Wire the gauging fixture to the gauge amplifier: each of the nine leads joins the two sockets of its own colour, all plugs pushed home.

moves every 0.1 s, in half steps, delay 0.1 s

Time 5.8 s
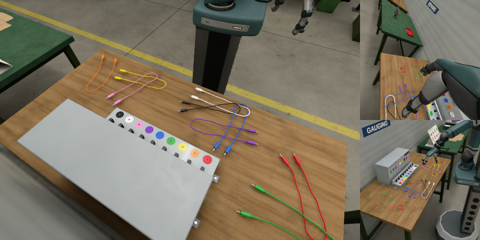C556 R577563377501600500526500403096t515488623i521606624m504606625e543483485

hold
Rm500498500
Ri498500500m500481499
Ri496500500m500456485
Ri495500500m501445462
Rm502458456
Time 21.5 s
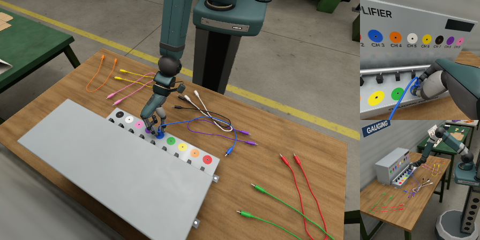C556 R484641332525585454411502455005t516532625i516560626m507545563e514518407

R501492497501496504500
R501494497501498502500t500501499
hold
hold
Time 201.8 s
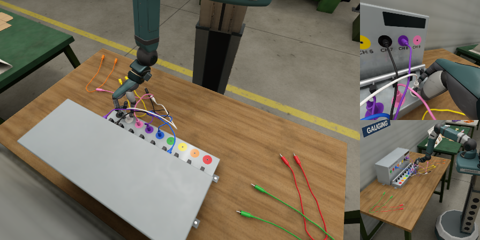C556 R452640350510583445402498479005t515532624i516561625m506544573e492515408

R499492498510494499500
hold
R500500500500500500500
Rt500506500i500496500
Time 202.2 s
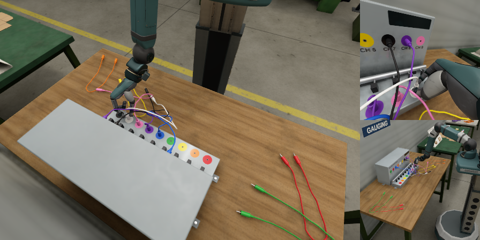C556 R452639350513587452403500475005t515532625i516561625m506544574e493512408

Rt500501500
Ri500496500
Rt500508498i501493498
Rt502522493i503482493m500500497
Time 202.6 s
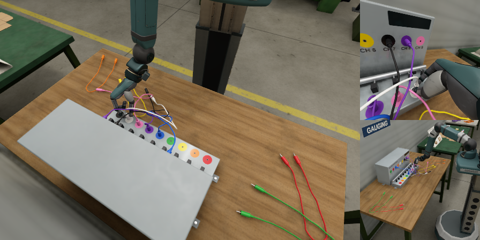C556 R452639350513587452403500475003t515533625i516559626m506544574e493512408

Rt504533486i506472486
Rt504535483i506469483m500500497
R501504502m500500497
R503508503m500500497
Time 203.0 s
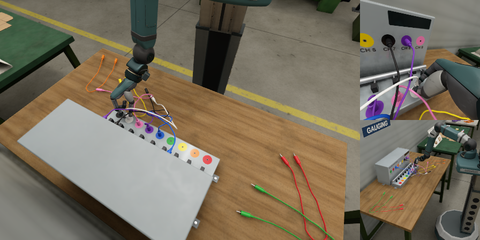C556 R452639350513587452403500475000t515536624i516557625m506544571e493513408

R504514505m500500497
R506520505m500500497
R506522505
R506524505t504533484m500500497
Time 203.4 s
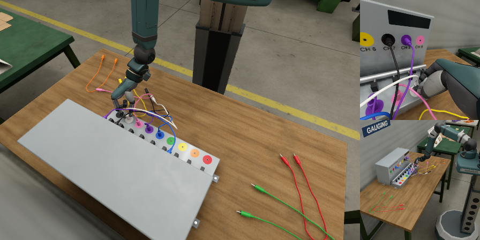C556 R452640350512586451403499475000t515537624i517558625m507544568e492513408

R506526505
R508528504m500500497
R504526499
hold
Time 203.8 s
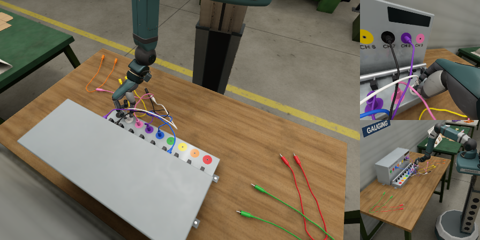C556 R452641350512586450403499475000t516537624i517558625m507544565e492515407

R504524499m500501499
hold
hold
R504520501
R504518501
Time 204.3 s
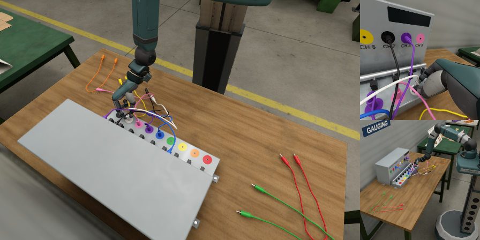C556 R452641350512586450403499475000t516537624i517558625m507545563e492515407

R505522503
R507526502
R506526500
R504526499
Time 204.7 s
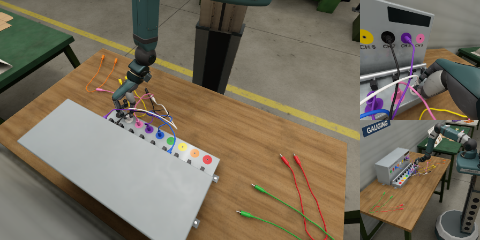C556 R452641350512586450403499475000t516537624i517558625m507545563e492515407

hold
R502526499
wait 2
R500512500t503532485i505469484
R498502501t502524490i503477489m500500502
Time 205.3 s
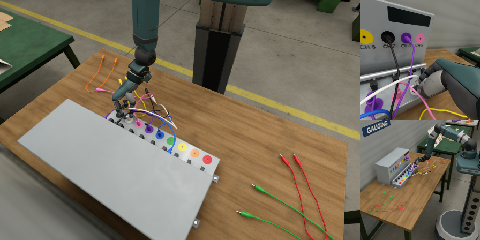C556 R452641350512586450403499475000t516537624i517558625m507545563e492515407

R498502501t500506497i500493497m500500504
R499500503t500494500i499505500m500499508
R498496507t499492500i498507500m500499506
R498486513500502500500t499492500i498508500
